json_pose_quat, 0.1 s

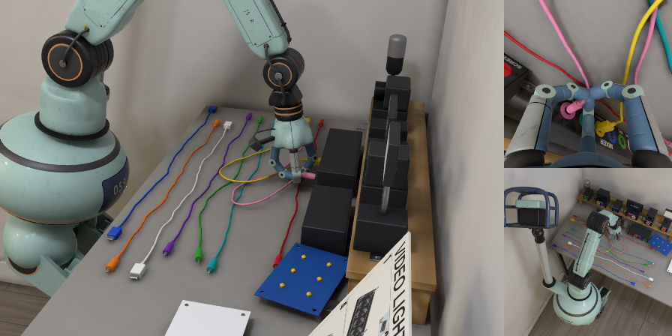R 457 -13 16, 16 0 -99, -23 97 -4, 0, tips 0 -5 131, 7 6 133, -4 3 131. Base. Camera 602 -1222 652, -18 88 -45, 98 22 3
{"arm": {"position": [0.457, -0.013, 0.016], "rotation": [0.082, -0.116, 0.990, -0.008], "gripper": 0.000, "thumb": [0.000, -0.005, 0.131], "index": [0.007, 0.006, 0.133], "middle": [-0.004, 0.003, 0.131]}, "base": [0.000, 0.000, 0.000]}

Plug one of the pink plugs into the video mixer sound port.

{"arm": {"position": [0.472, -0.014, 0.018], "rotation": [0.084, -0.115, 0.990, -0.008], "gripper": 0.034, "thumb": [0.000, 0.019, 0.106], "index": [-0.025, -0.014, 0.088], "middle": [0.026, -0.015, 0.089]}}
